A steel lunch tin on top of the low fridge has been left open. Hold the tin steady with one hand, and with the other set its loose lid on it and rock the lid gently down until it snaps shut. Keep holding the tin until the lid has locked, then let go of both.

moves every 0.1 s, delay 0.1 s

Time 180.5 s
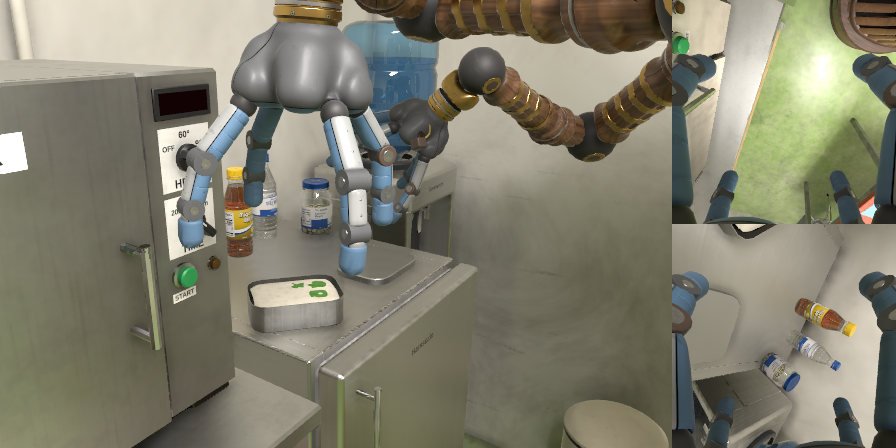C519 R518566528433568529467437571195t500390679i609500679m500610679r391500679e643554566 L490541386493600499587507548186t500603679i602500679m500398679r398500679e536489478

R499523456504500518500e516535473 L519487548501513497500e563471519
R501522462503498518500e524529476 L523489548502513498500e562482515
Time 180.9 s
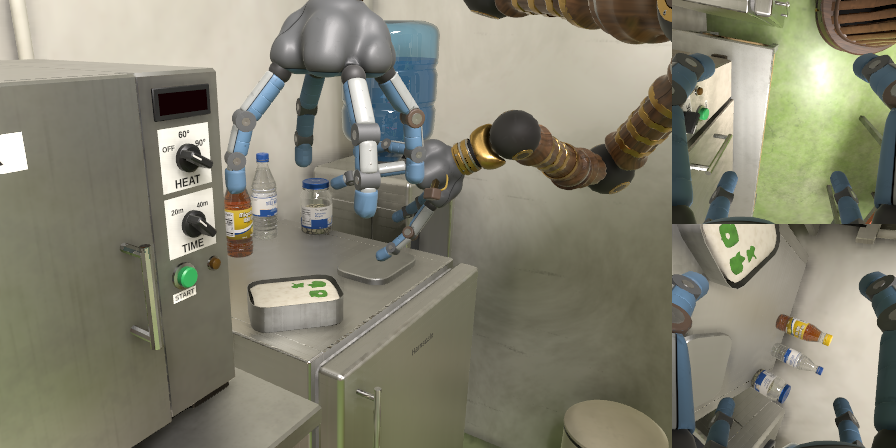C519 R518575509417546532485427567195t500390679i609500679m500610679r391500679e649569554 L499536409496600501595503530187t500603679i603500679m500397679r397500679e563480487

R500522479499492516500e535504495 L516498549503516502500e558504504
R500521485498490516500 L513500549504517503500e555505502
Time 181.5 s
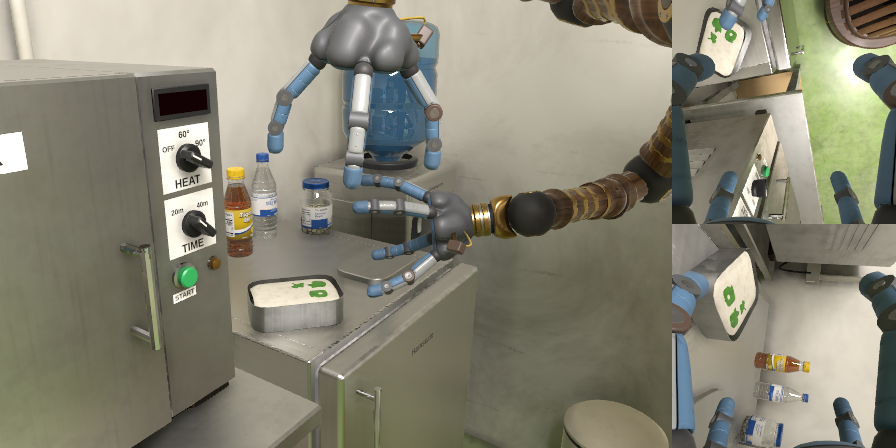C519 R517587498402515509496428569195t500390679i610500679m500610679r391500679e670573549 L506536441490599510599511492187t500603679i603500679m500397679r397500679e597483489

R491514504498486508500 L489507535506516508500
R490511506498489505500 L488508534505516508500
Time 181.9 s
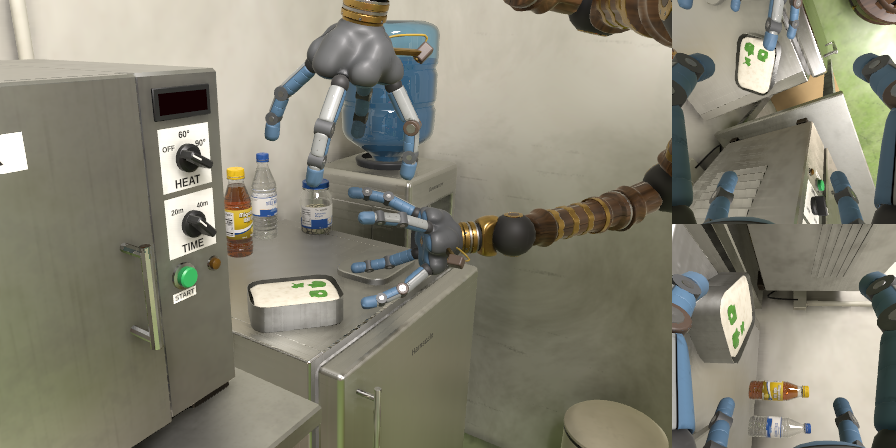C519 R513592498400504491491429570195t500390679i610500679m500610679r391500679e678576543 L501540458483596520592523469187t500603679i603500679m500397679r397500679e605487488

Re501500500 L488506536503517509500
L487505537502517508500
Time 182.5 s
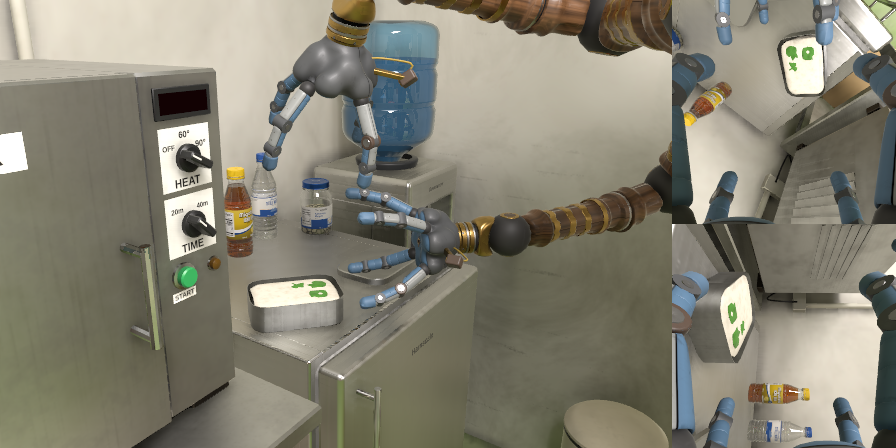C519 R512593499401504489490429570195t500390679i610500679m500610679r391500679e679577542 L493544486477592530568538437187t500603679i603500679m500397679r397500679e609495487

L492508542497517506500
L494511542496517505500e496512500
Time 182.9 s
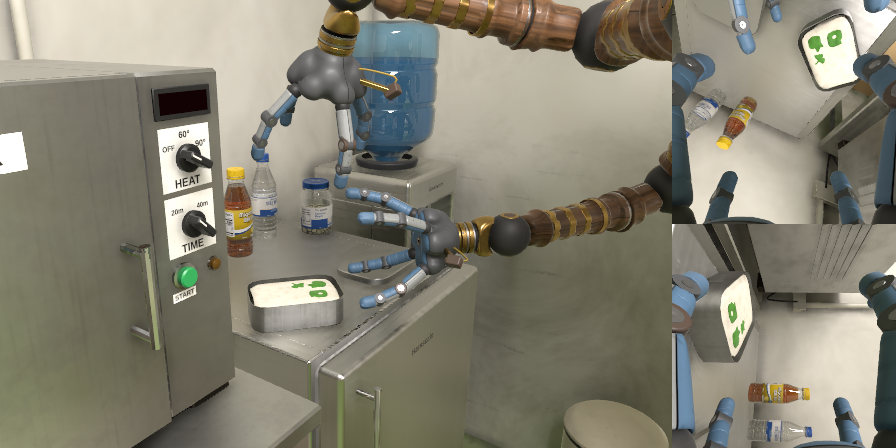C519 R512593499401504490490429570195t500390679i610500679m500610679r391500679e679577542 L490548506478593530546537419187t500603679i603500679m500397679r397500679e608501487

L500520538494517502500e489519500
L501522536494517502500e487524499
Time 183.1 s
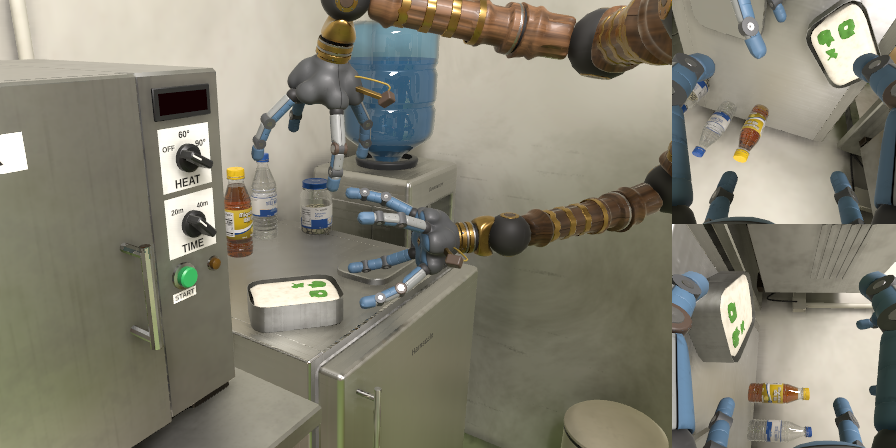C519 R512592499401504490490429570195t500390679i610500679m500610679r391500679e679577542 L490552515480594528534533412187t500603679i603500679m500397679r397500679e607503487

L502524534494517501500e487521499
L504525532493517500500e484514500
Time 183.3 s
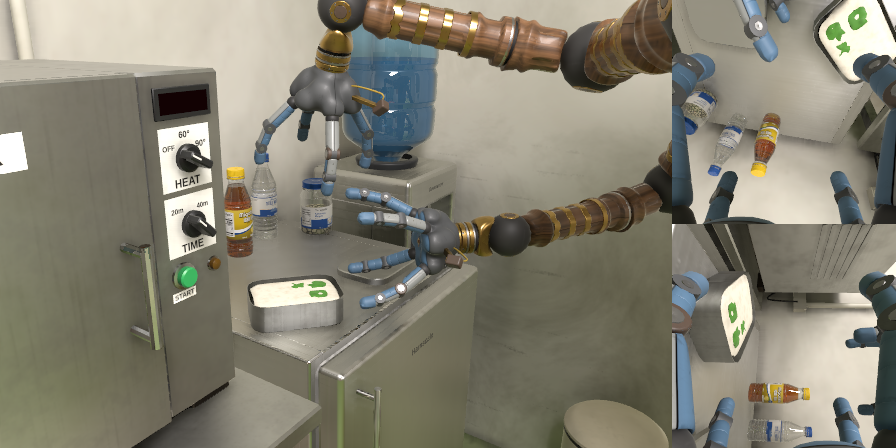C519 R512593499401504490490429570195t500390679i610500679m500610679r391500679e679577543 L491558523483595525521528407187t500603679i603500679m500397679r397500679e604509486

L505527529493517499500e484511500
L506527528493517499500e484509500
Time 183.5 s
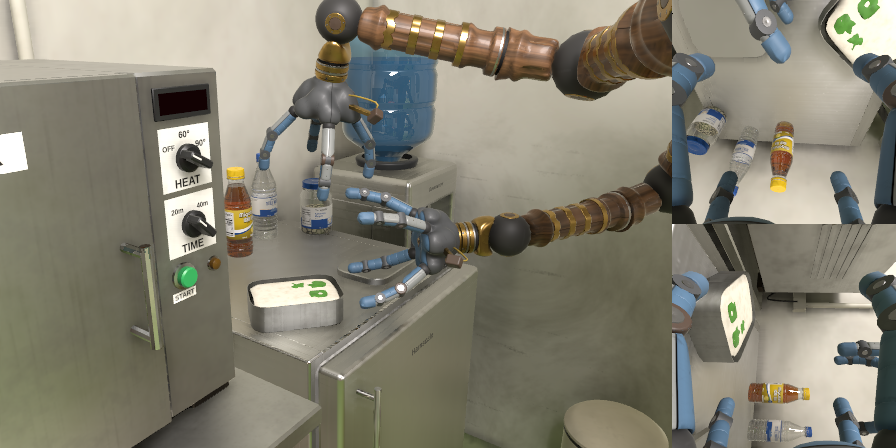C519 R512592499401504490490429570195t500390679i610500679m500610679r391500679e679577543 L492564530486597521509522403187t500603679i603500679m500397679r397500679e602512486

L508528527494517499500e484510500
L511528526494517499500e484510500
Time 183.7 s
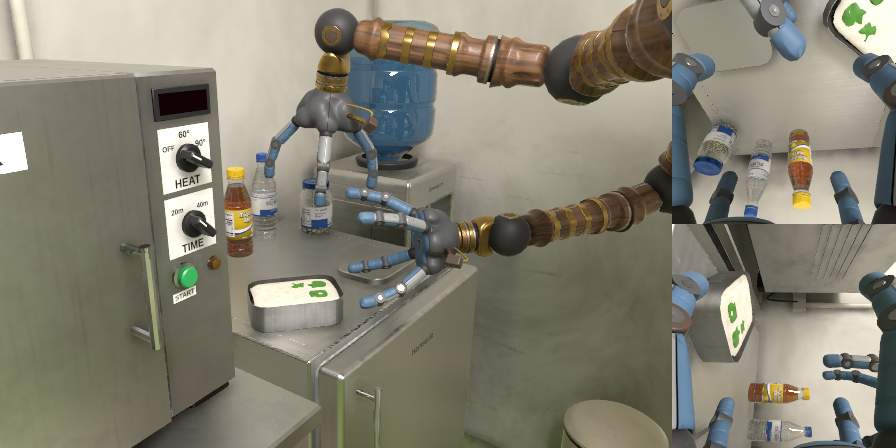C519 R512593499401504490490429570195t500390679i610500679m500610679r391500679e679577542 L494570537489598517496516401187t500603679i603500679m500397679r397500679e598513486

L514528524494517499500e486510499
L517529522495517499500e488509499
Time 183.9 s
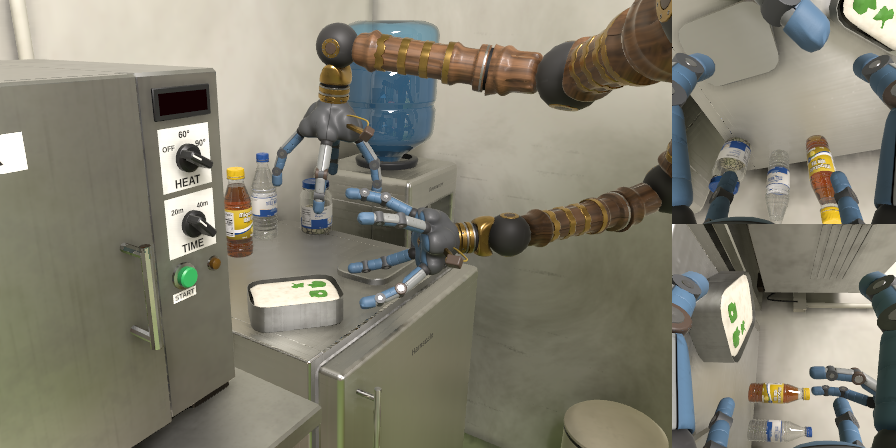C519 R512593499401504490490429570195t500390679i610500679m500610679r391500679e679577543 L497576543493599513483511402187t500603679i603500679m500397679r397500679e595516486

L524531519495517498500
L532531516495517498500
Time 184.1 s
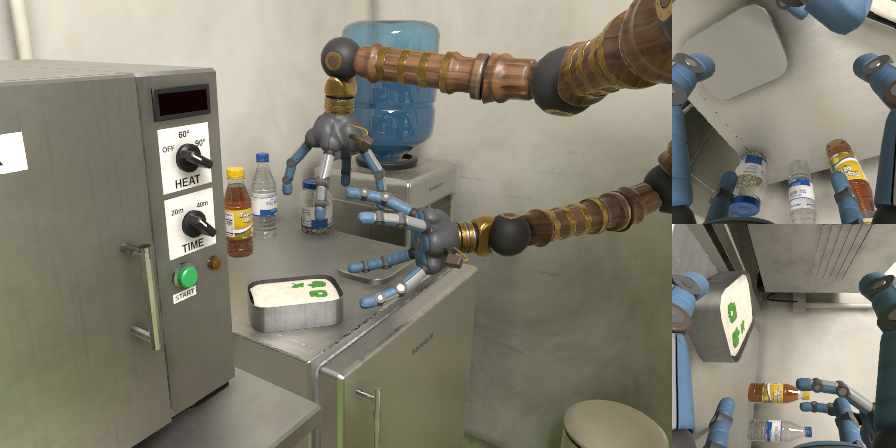C519 R512593499401504490490429570195t500390679i610500679m500610679r391500679e679577543 L501583548495599509470507405187t500603679i603500679m500397679r397500679e593518486

L537531512496516499500
L541531509496516499500
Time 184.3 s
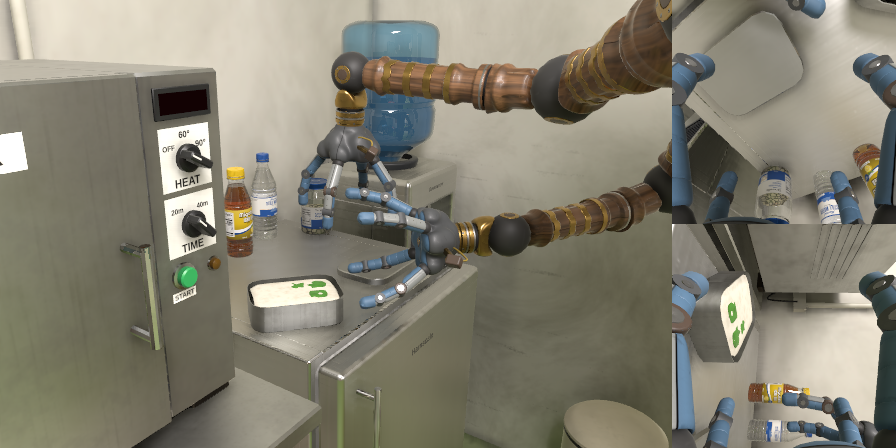C519 R512593499401504490490429570195t500390679i610500679m500610679r391500679e679577543 L509591552497600505458503409187t500603679i603500679m500397679r397500679e594521485

L538526507497514498500
L529520505498510498500e506506497
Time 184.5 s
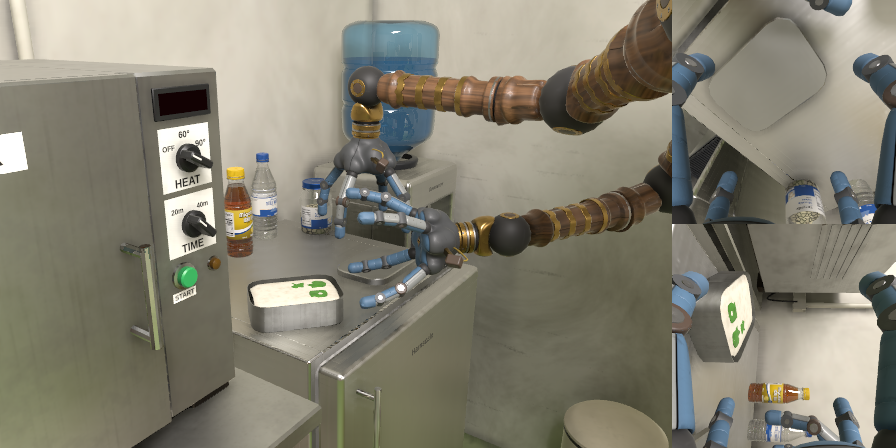C519 R512592499401504490490429570195t500390679i610500679m500610679r391500679e679577543 L518598554499600502447501415187t500603679i603500679m500397679r397500679e597525483

L518512502499506499500
L507504500
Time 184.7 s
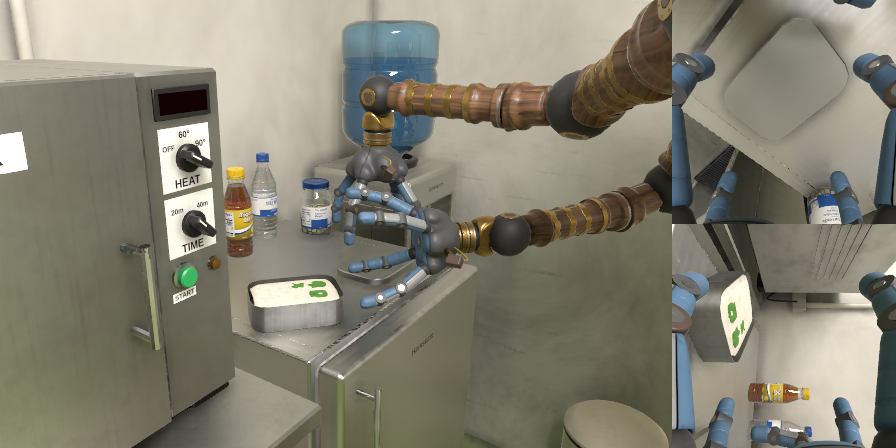C519 R512592499401504490490429570195t500390679i610500679m500610679r391500679e679577543 L524602555500600500442500419187t500603679i603500679m500397679r397500679e599527483

hold
hold
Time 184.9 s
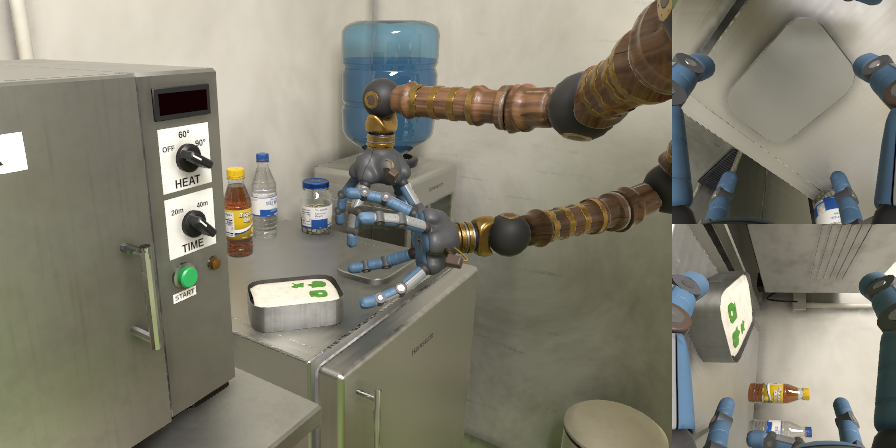C519 R512593499401504489490429570195t500390679i610500679m500610679r391500679e679577543 L525602555500600500441500419187t500603679i603500679m500397679r397500679e600527482

hold
hold
R501499498 L500498497
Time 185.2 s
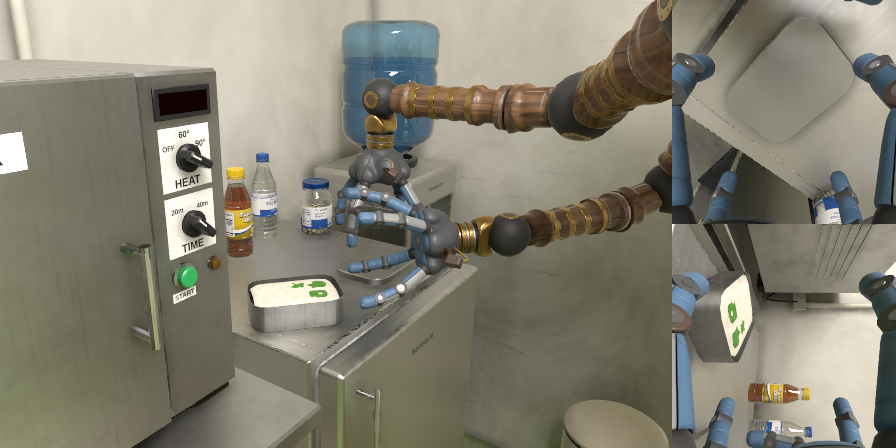C519 R512593499401504490490429570195t500390679i610500679m500610679r391500679e679577542 L525602555500600500441500419187t500603679i603500679m500397679r397500679e600527482

R501498497 L500497497
hold
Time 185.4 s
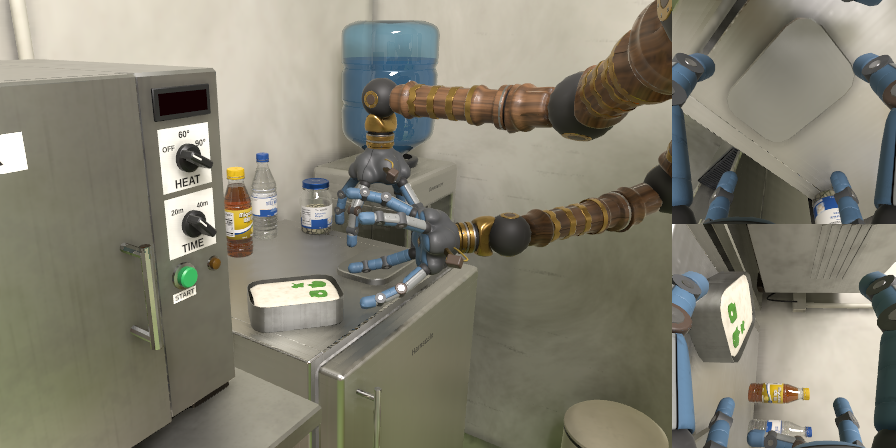C519 R512592499401504490490429570195t500390679i610500679m500610679r391500679e679577542 L525602555500600500441500419187t500603679i603500679m500397679r397500679e600527482

hold
R498501499 L500500497
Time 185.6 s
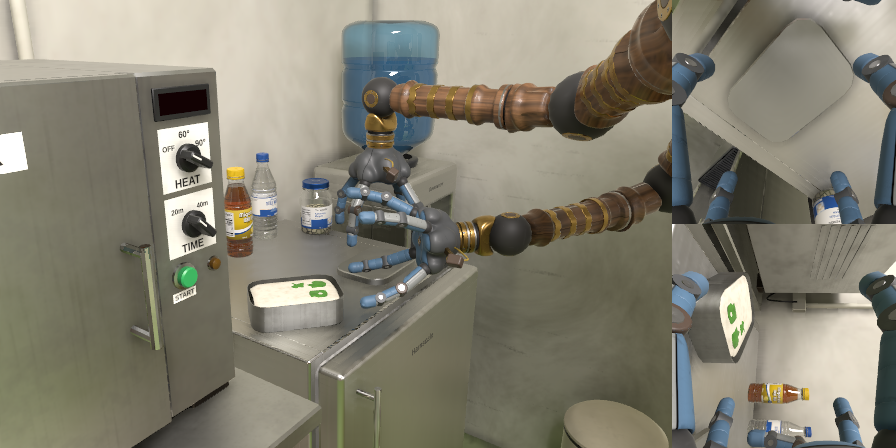C519 R512592499401504490490429570195t500390679i610500679m500610679r391500679e679577543 L525602555500600500441500419187t500603679i603500679m500397679r397500679e600527482

R492505498 L500503489
R484510496 L499509482
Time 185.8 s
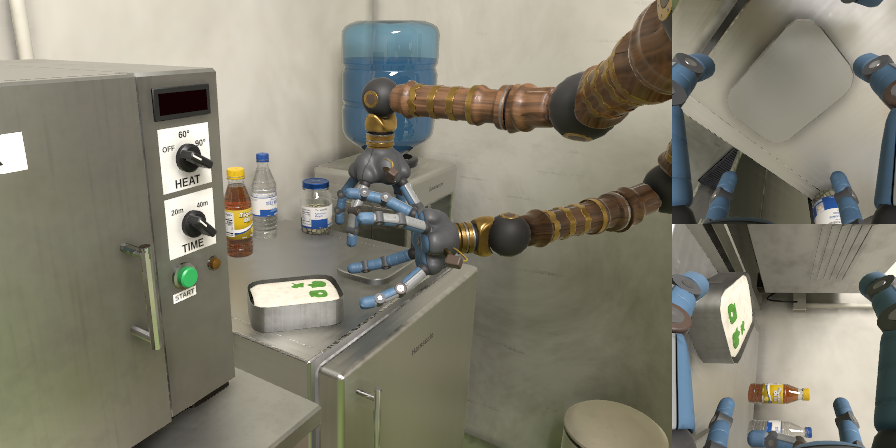C519 R512593499401504489490429570195t500390679i610500679m500610679r391500679e678577542 L525602554500600500441500419187t500603679i603500679m500397679r397500679e600527482

R476515495 L499520484
R471516493 L499530489e496514495
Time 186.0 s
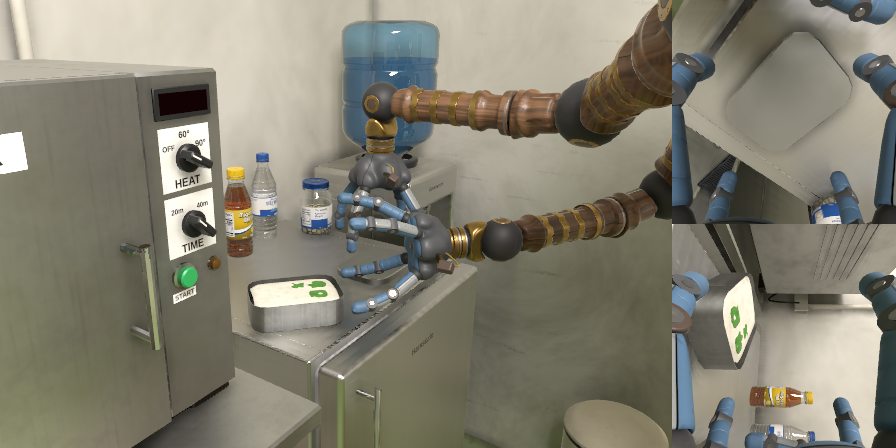C519 R507596498401503489490429570195t500390679i610500679m500610679r391500679e676579540 L524605550500600501441500419187t500603679i603500679m500397679r397500679e603530481

R473512494500500500500e475512488 L499530494e494511496
R478507494 L500523497
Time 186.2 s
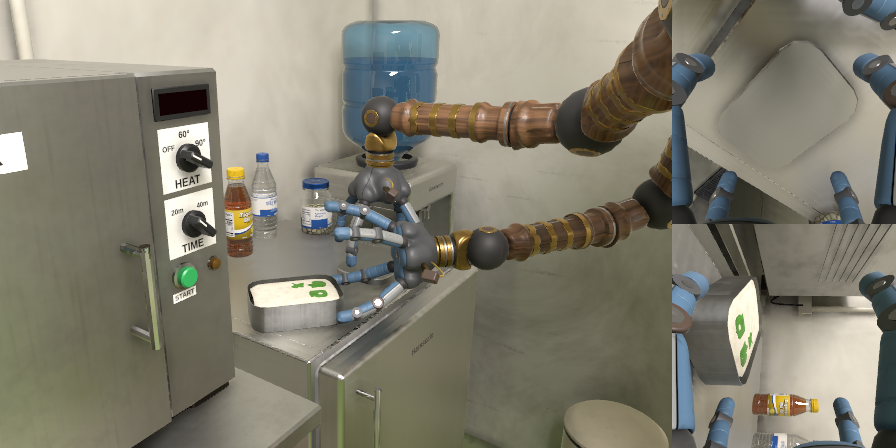C519 R500599497401503489490429570195t500390679i610500679m500610679r391500679e670583536 L524612549500600500441500419187t500603679i603500679m500397679r397500679e603533480

R484503495 L501517498
R489501496 L501511499
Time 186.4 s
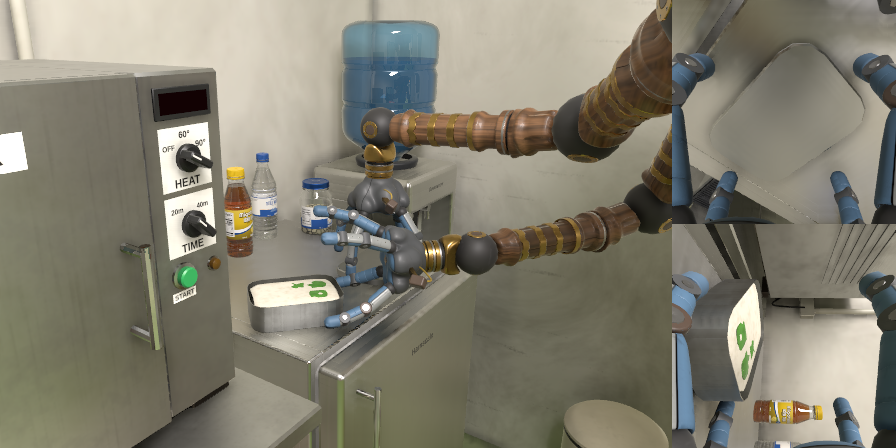C519 R496601496401503489490429570195t500390679i610500679m500610679r391500679e665585534 L524618548500600500441500419187t500603679i603500679m500397679r397500679e602535479

R495500497
L500500498
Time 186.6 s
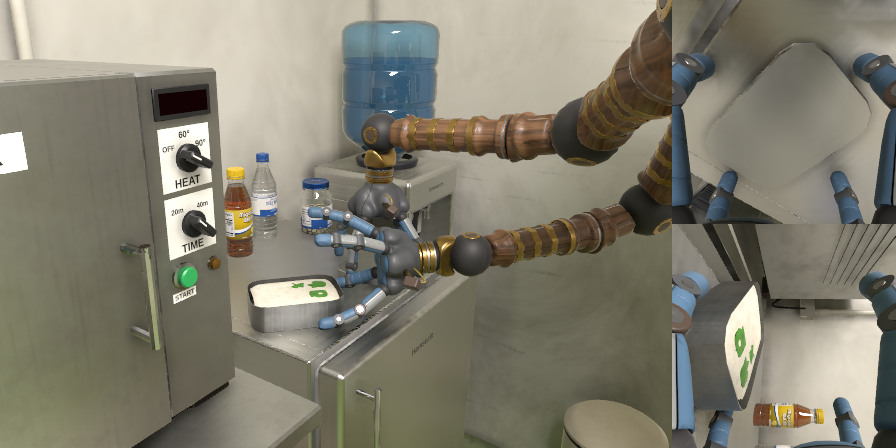C519 R494601495401503489490429570195t500390679i610500679m500610679r391500679e663586533 L524620549500600500441500419187t500603679i603500679m500397679r397500679e601537478

hold
hold
R500499499t500506500i495500500m500495500r505500500 L500500499t500493500i495500500m500505500r505500500
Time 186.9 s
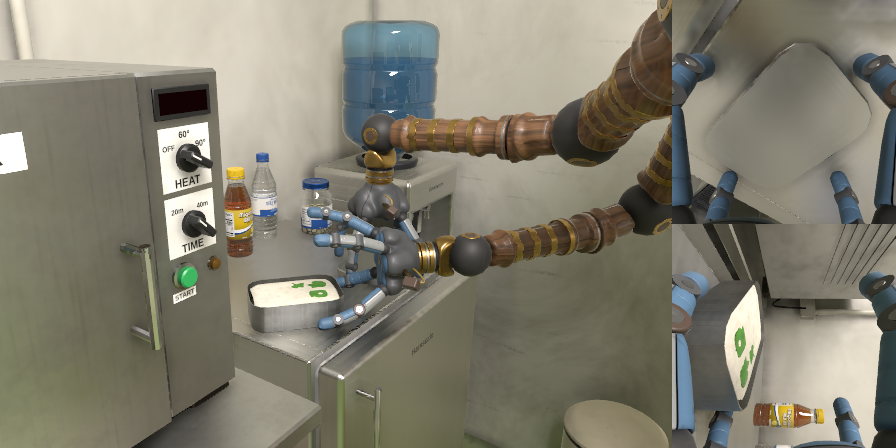C519 R494601495401503489490429570195t500390679i610500679m500610679r391500679e662586533 L524620548500600500441500419187t500603679i603500679m500397679r397500679e601537478

Rt500511500i489500500m500489500r511500500
Rt500511500i488500500m500488500r512500500 Li495500500m500505500r505500500
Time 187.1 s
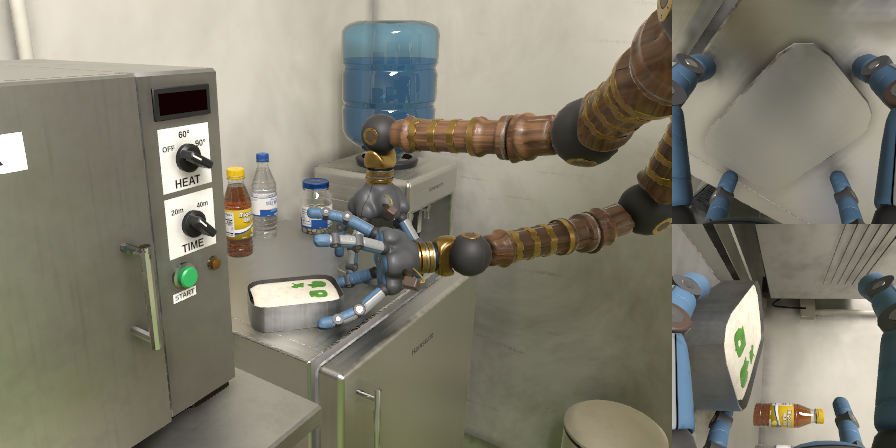C519 R494601495401503489490429570193t500394679i607500679m500607679r393500679e662586534 L524620549500600500441500419181t500600679i600500679m500400679r400500679e601537478

Rt500509500i489500500m500489500r511500500 Li495500500m500505500r505500500
Rt500506500i496500500m500496500r504500500 Li495500500m500505500r505500500
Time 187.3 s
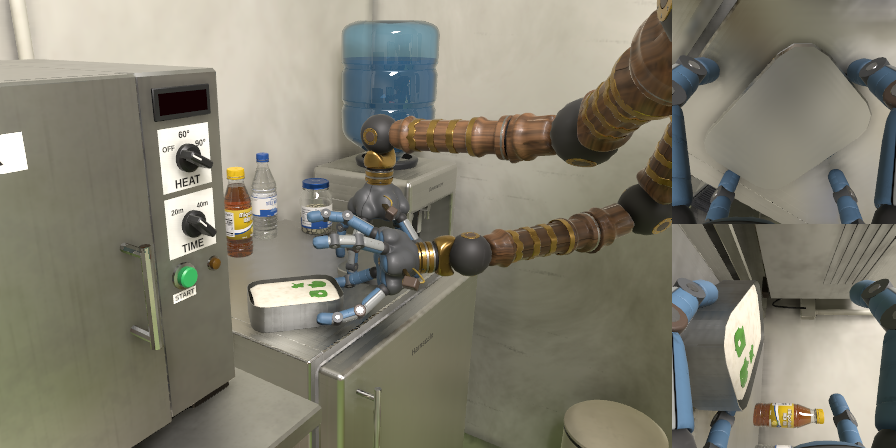C519 R494601495401503489490429570177t500401679i598500679m500598679r402500679e662586534 L524620549500600500441500419175t500597679i597500679m500402679r402500679e601537478

R500499499t500495500i501500500m500501500r500499500 Lt500504500i495500500m500499500r505500500
Rt500504502i487500502m500487502r515499502 Lt500503500i495500500m500499500r505500500
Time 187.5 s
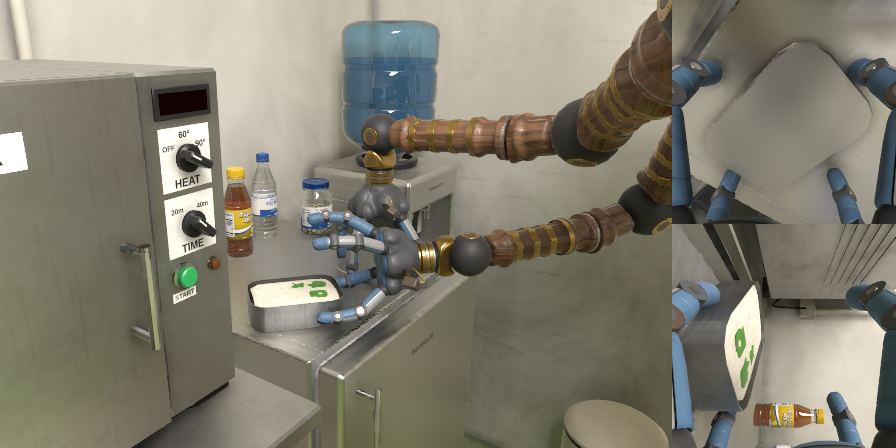C519 R494601495401503489490429570173t500403679i595500679m500595679r403501679e662586534 L524620549500600500441500419174t500597679i594500679m500404679r406500679e601537478

Rt500516504i470500502m500470502r531499503 Li495500500r505500500
Rt500527503i459500500m500459500r542500500 Li495500500r505500500
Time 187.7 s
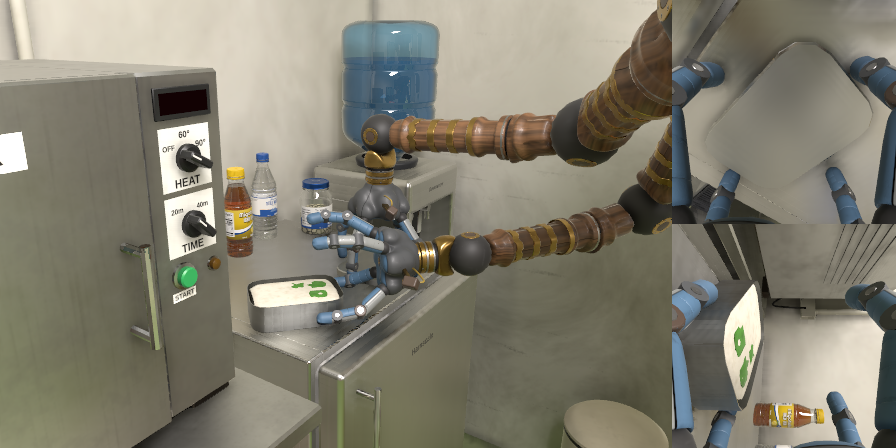C519 R494601496401503489490429570170t500401680i591500680m500591680r407500680e662586534 L524620549500600500441500419178t500600679i592500679m500403679r408500679e601537478

Rt500524503i471500499m500471499r535498500 Li495500500r505500500
Rt500525500i484500497m500484497r531490498 Li495500500r505500500
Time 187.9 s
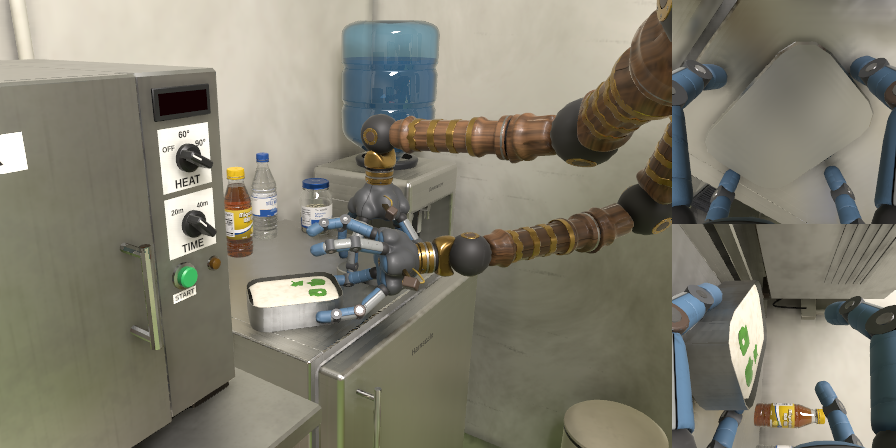C519 R494601495401504489490430570140t500405681i564500681m500564681r416509681e662586534 L524620549500600500441500419178t500600679i589500679m500403679r411500679e601537478

Rt500517500i505500499m500505499r515482499 Li495500500r505500500
Rt500512499i514500500m500514500r509480499 Li495500500r505500500
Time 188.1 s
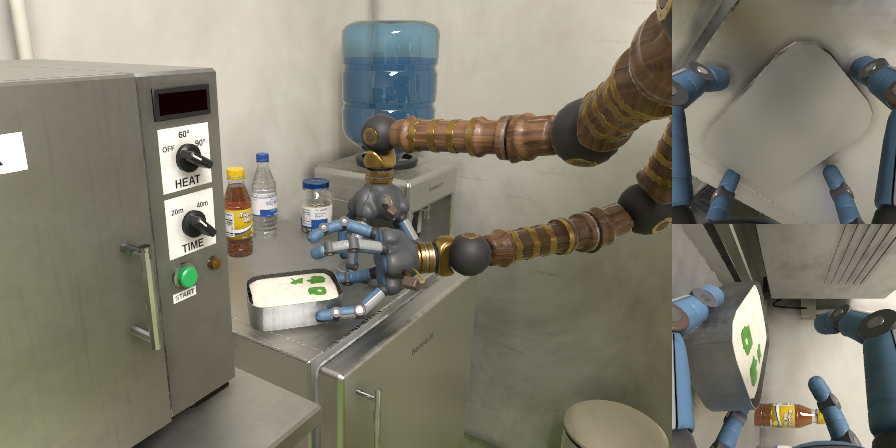C519 R494601495401504489490430570129t500407680i556500679m500556679r418512680e662585534 L524620549500600500441500419178t500600679i586500679m500403679r414500679e601537478

Rt500508500i519500501m500519501r507482500 Li495500500r505500500
Rt500506500i516500500m500516500r508487500 Li495500500r505500500
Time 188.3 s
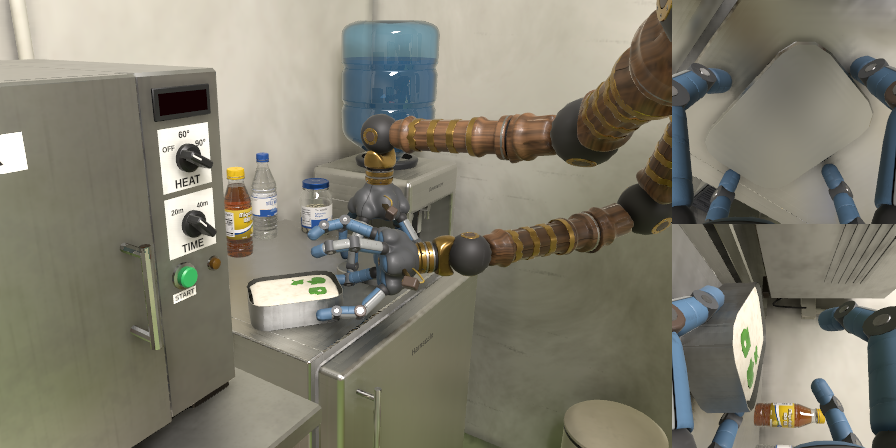C519 R494601496401504489490430570139t500406679i565500680m500565680r411507679e662585534 L524620549500600500441500419178t500600679i583500679m500403679r417500679e601537478

Rt500505501i512500500m500512500r509492501 Li495500500r505500500
Rt500505501i509500499m500509499r508493501 Li495500500r505500500
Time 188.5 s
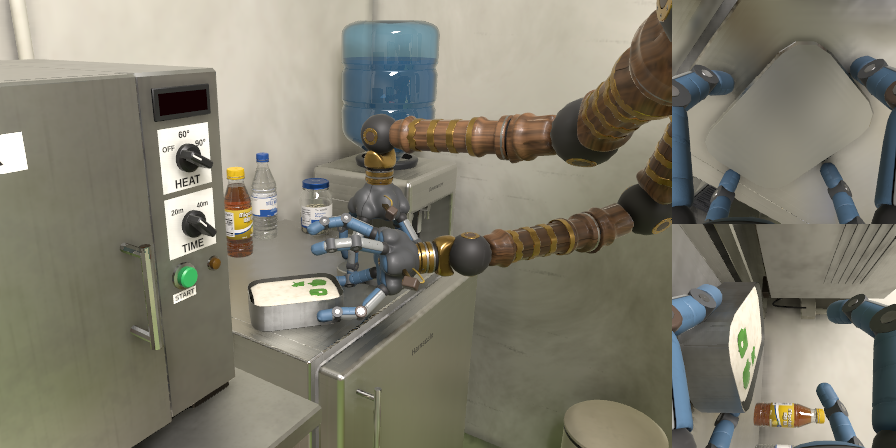C519 R494601496401503489490429570151t500405678i575500680m500575680r408504678e662586534 L524620549500600500441500419178t500600679i580500679m500403679r420500679e601537478

Rt500505501i507500500m500507500r507495501 Li495500500r505500500
Rt500505501i505500500m500505500 Li495500500r505500500
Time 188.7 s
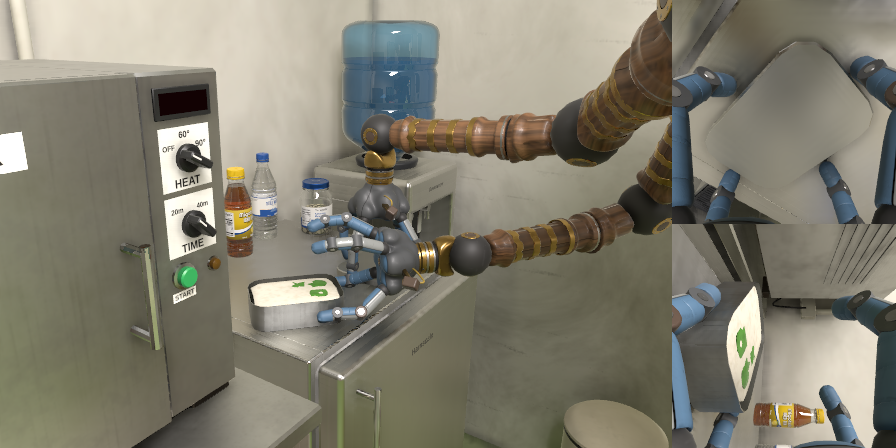C519 R494601496401503489490429570157t500403678i580500680m500580680r408503678e662586534 L524620549500600500441500419178t500600679i577500679m500403679r423500679e601537478

Rt500505501i504500500m500504500r506496501 Li495500500r505500500
Li495500500r505500500
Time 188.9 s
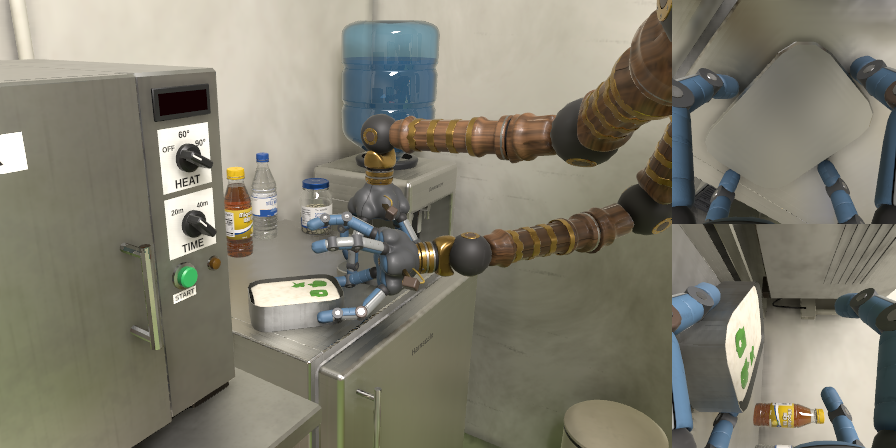C519 R494601496401503489490429570160t500403678i583500680m500583680r408502678e662586534 L524620549500600500441500419178t500600679i575500679m500403679r425500679e601537478

Rt500505501r506497501 Li495500500r505500500
Ri502500500m500502500 Li495500500r505500500
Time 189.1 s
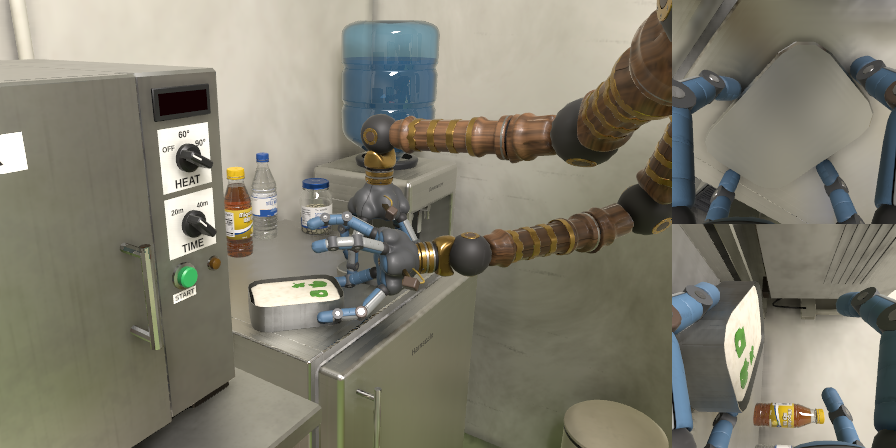C519 R494601495401503489490429570162t500402678i584500680m500584680r407502678e662586534 L524620549500600500441500419178t500600679i572500679m500403679r428500679e601537478

Rt500504501 Lt500488501i494500500m500507502r506500500
Lt500476501i480500498m500523503r520500498
Ri509500499m500509499 Lt500467500i466500493m500538501r534500493
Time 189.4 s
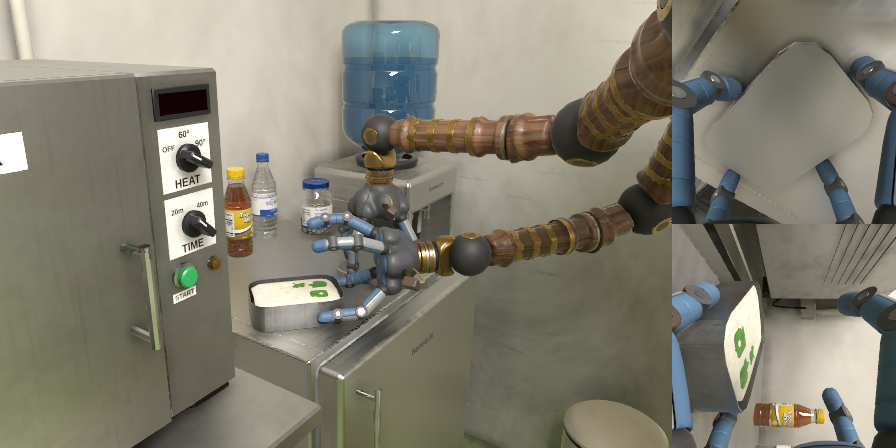C519 R494601495401503489490429570163t500402678i585500680m500585680r407502678e662585534 L524620549500600500441500419175t500598679i571500679m500403679r429500679e601537478

Rt500505501i514500498m500514498 Lt500466499i460501490m500544499r539501490
Ri514500497m500514497 Lt500468500
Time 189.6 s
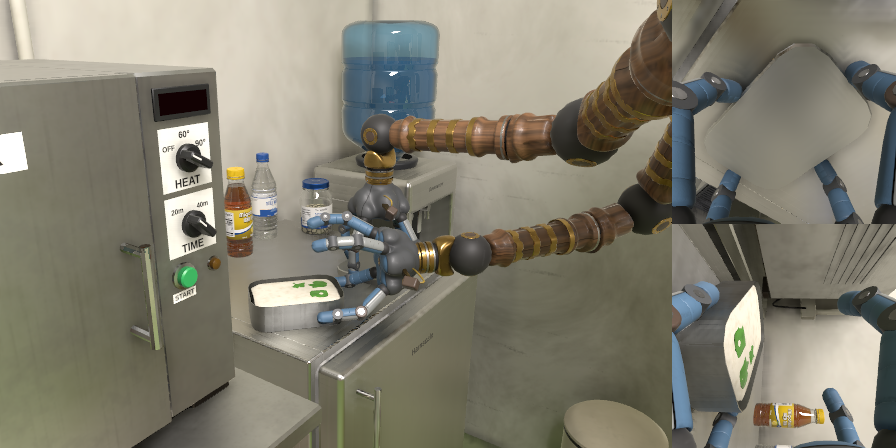C519 R494601496401503489490429570165t500402678i587500680m500587680r407502678e662585534 L524620549500600500441500419170t500594679i570499679m500404679r430499679e601537478

Ri514500497m500514497 Lm500545500
Ri514500496m500514496 Lm500544500
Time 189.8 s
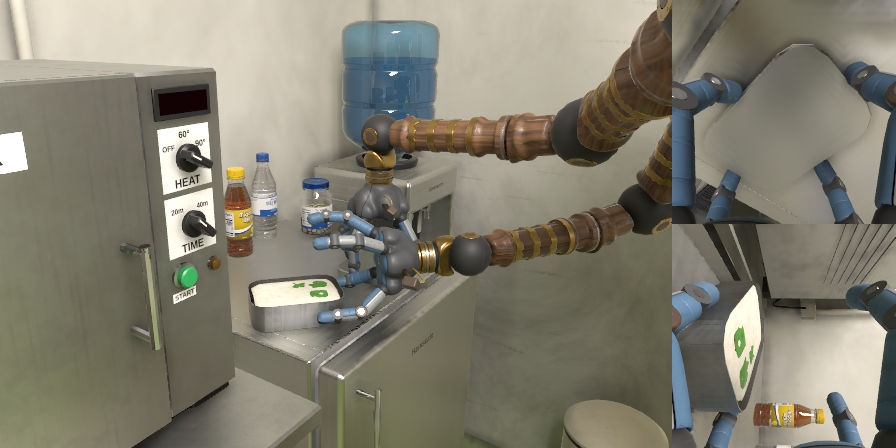C519 R494601496401503489490429570175t500402678i597500678m500597678r407502678e662585534 L524620549500600500441500419169t500593679i570498679m500405679r431498679e601537478

Ri514500496m500514496
Ri514500495m500514495
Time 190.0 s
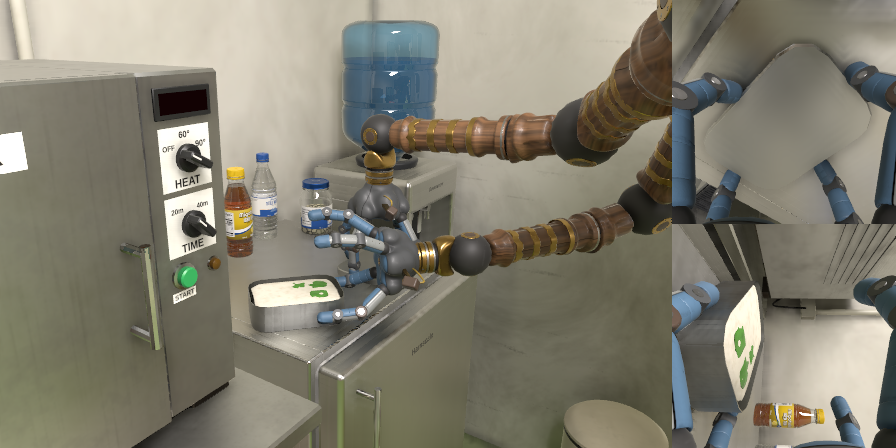C519 R494601495401503489490429570183t500402678i605500676m500605676r407502678e662586534 L524620549500600500441500419169t500593679i570499679m500405679r431499679e601537478

Ri514500494m500514494
Ri514500494m500514494
